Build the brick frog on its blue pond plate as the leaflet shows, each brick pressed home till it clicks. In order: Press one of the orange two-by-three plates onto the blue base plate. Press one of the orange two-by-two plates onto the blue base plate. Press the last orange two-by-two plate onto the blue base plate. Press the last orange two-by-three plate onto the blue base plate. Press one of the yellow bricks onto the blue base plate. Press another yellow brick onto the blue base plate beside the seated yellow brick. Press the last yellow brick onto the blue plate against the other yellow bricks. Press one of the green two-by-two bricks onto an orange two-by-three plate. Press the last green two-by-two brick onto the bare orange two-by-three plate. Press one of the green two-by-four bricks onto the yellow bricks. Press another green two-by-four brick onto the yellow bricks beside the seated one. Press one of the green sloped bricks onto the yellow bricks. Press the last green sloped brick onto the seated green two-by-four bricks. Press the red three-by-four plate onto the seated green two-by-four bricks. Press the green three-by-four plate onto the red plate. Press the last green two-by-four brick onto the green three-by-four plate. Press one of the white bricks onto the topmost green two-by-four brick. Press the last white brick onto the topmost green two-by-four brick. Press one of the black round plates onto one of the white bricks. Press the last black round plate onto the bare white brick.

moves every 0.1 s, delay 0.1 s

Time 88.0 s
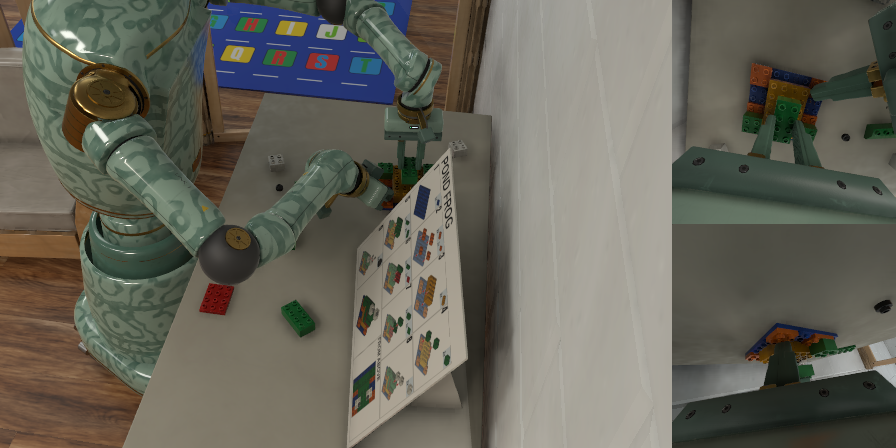C546 R525757520555570546436500577000e455708435 L535748531500600499400500506024e499690594

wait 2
R497495498
R492486494
R481478483497501504500
R469480470493501508500
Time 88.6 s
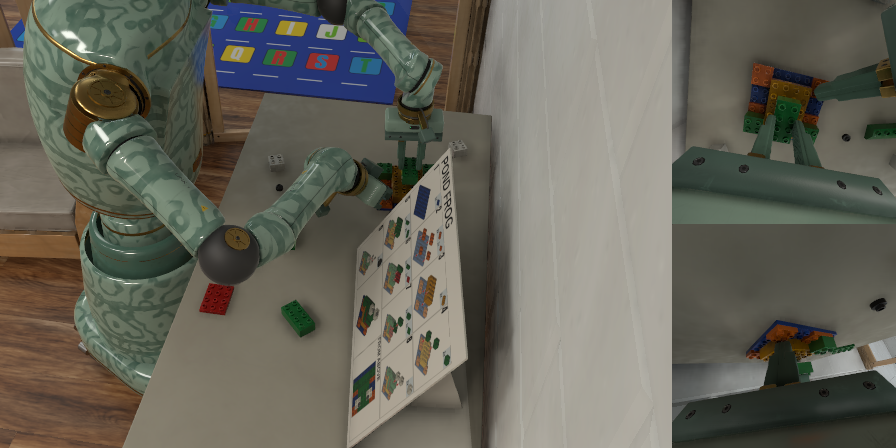C546 R523755518554571545436500577000e455706433 L535748531500600499400500506024e499690594

R467487459491502511500e483469474 L501499499
R469494452490502512500 L503500497
R471498448490502513500 L505499494
R471499446490502514500 L505499493
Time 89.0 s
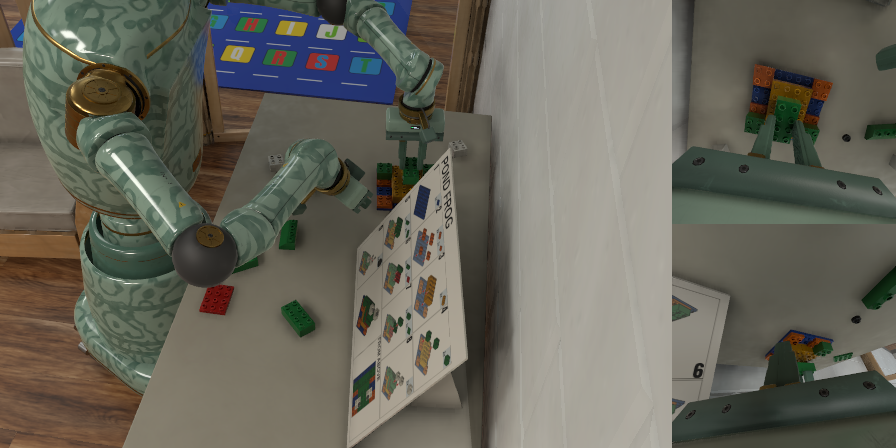C546 R509749500543584533438500579000e444693420 L536748530500600499400500506024e499690591

R472500446490502514500 L506499493
R472500446489502513500 L505499494
R472500446489502513500 L503499496
R472500446490502514500 L502499497
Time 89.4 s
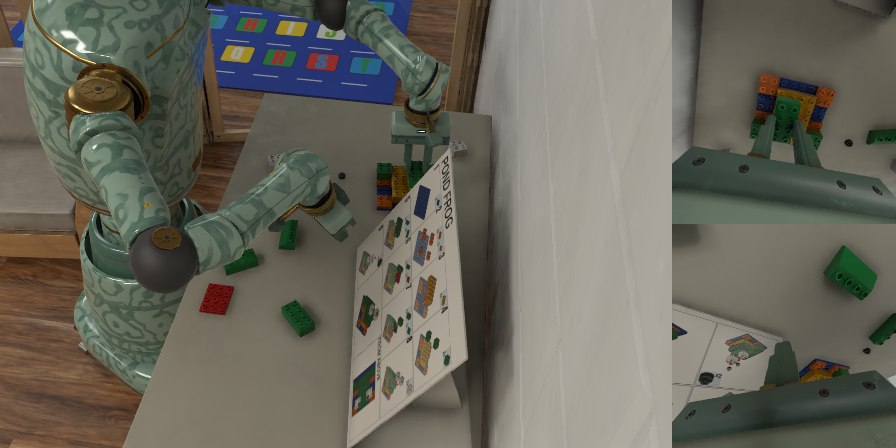C546 R498749480529593521440500580000e435687414 L538748528500600500400500506024e498690588

R472500446490503514500
R473500447490503514500
R474502450491502513500
R477504456492502511500
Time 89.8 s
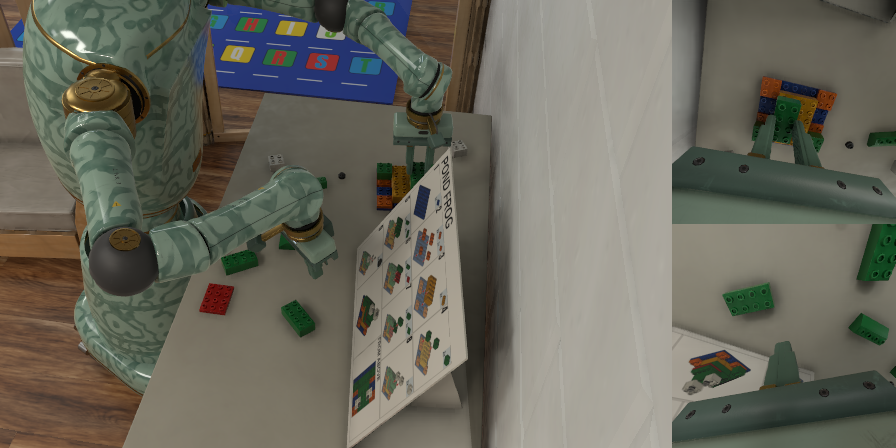C546 R487749457511599507443500582000e424683409 L539748527500600500400500506024e498689586

R485508471495501507500e490495497 L499499500501500500500
R493512485
R498509495
hold
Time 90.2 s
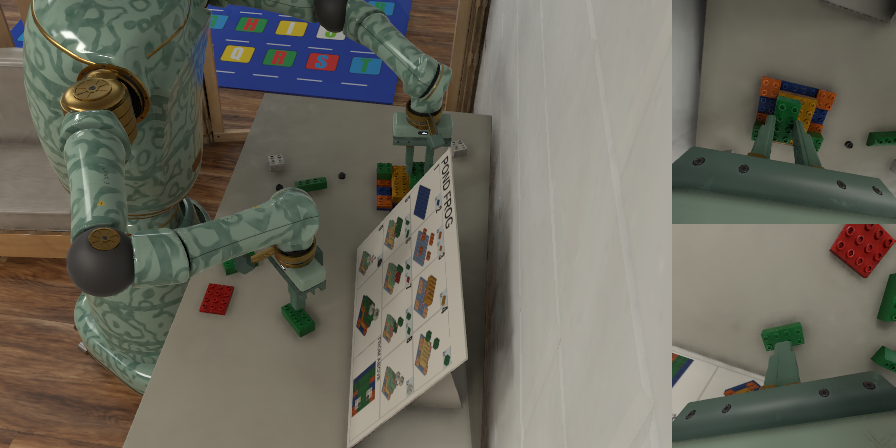C546 R480753444500600501445500583000e419682408 L539748527500600500400500506024e498689586

hold
R499499500
hold
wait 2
R500500500500500500540 L499504500
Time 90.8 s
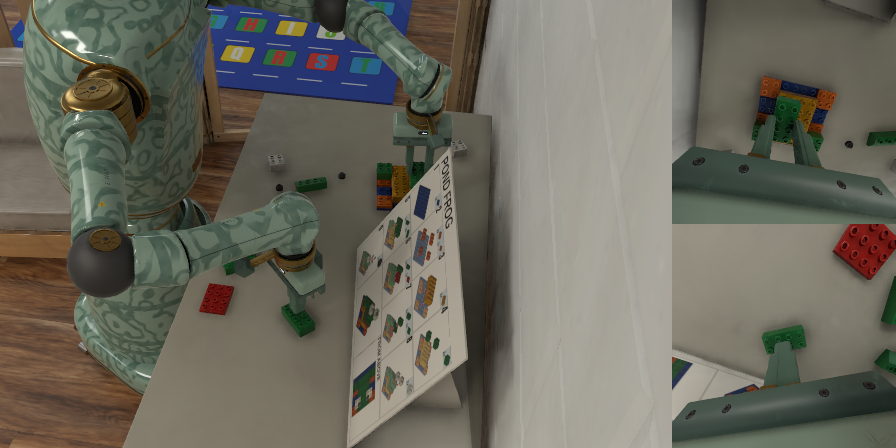C546 R480753444500600500445500583000e419682408 L539748527500600500400500506024e498689586

R500500500500500500540 L498508499
R499499500500500500540 L498510499
R499499500499500500521 L499509500
L499505502
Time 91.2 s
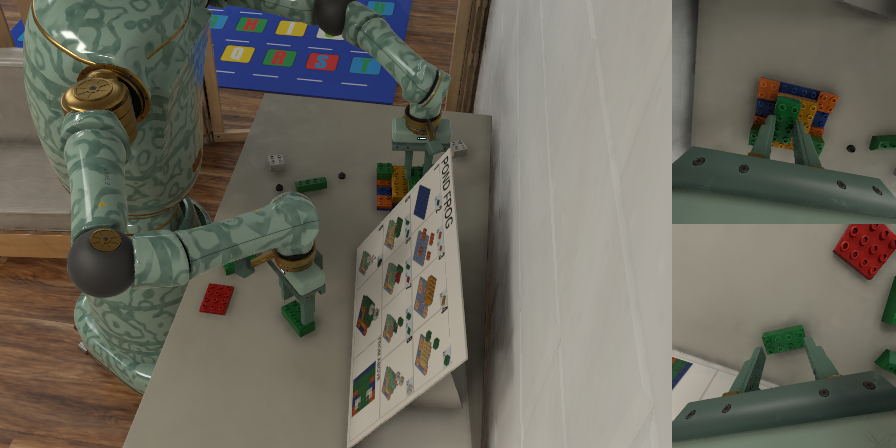C546 R480753444500600500445500583061e419682408 L538752527500600500400500506024e497692585

R500501501500500500500 L499502503
R500506501 L501502502
R499510501 L502501499
R499510500
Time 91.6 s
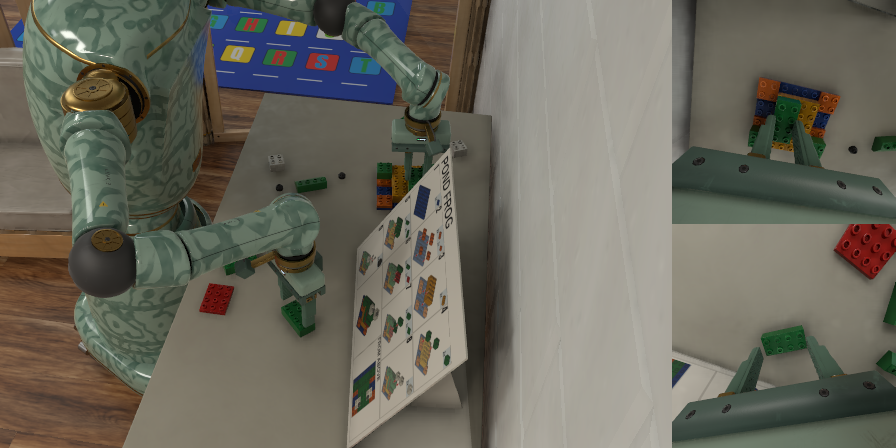C546 R480755444500600500445500583061e420682408 L538752527500600500400500506024e497692586

R500508500
R500504500
hold
hold
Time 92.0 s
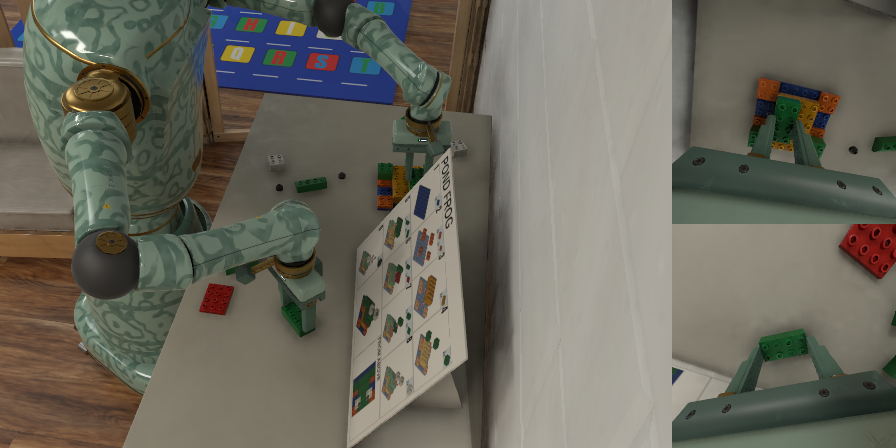C546 R480758444500600500445500583061e420683408 L539752527500600500400500506024e497692585

L500504500
L500508500
L500511500
L500514500
L500516500
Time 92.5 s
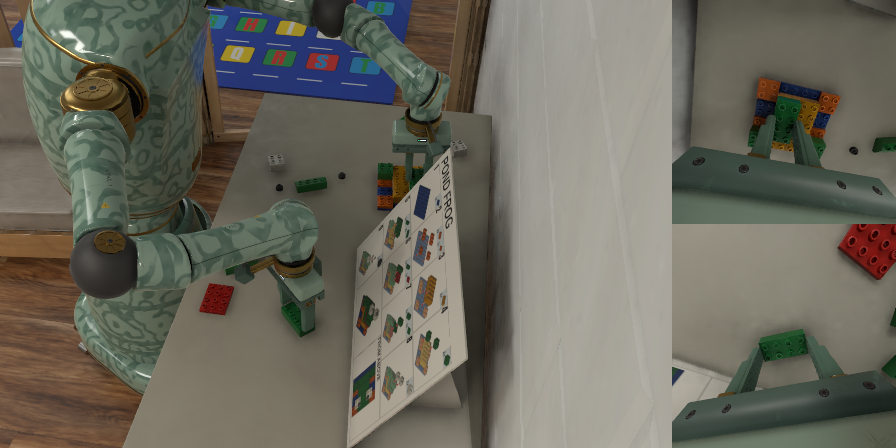C546 R479758444500600500445500583061e420683408 L539753527500600500400500506025e497692585

L500516500
L500517500
R502501500 L500516500
L500509500
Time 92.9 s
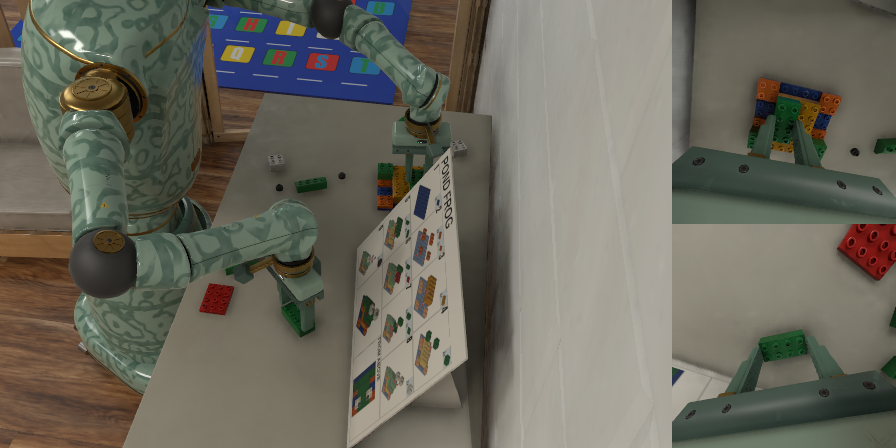C546 R479758444500600500445500583061e420683408 L539753527500600500400500506025e497693584

L500502500
L500500500
hold
hold
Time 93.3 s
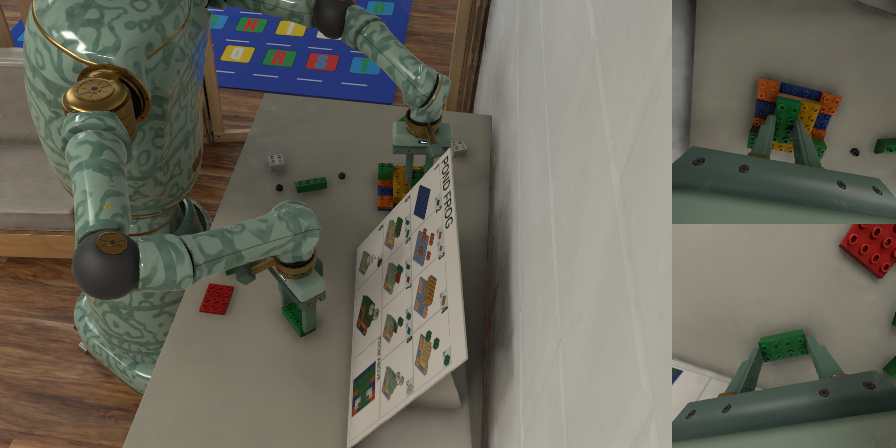C546 R480758444500600500445500583061e420683408 L539753527500600500400500506025e497692585

hold
R499500500500501501460 L499500500500500500537
R499500500500501501460
R500500500500500500490
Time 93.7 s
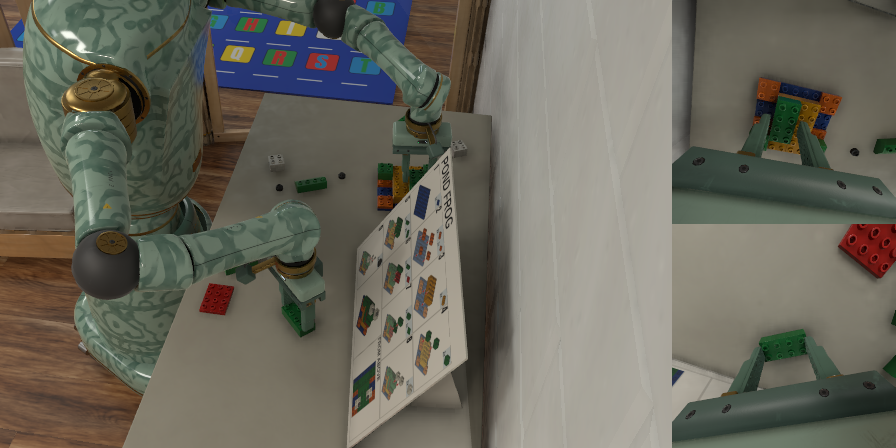C546 R480758444499600500445500584057e420683408 L539753527500600501400500506054e497692585

R500500500500500500490
R499498501500500500490 L500498500
R500489501 L499489501500499500500
R502478503500501500500 L494480501e503486506
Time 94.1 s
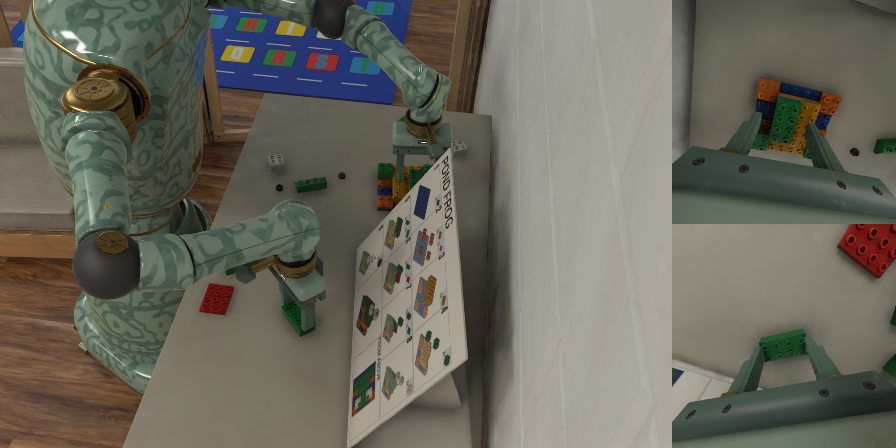C546 R480756444500600500445500584057e420683408 L539751527500600501400500505062e497692585

R508468513500505500500 L478478502500496500500e505484518
R515462525500508500500 L460481504500493501500e506486528
R520463535499509500500 L450490507500492501500e506490530
R524467539499509500500 L446497507500493501500
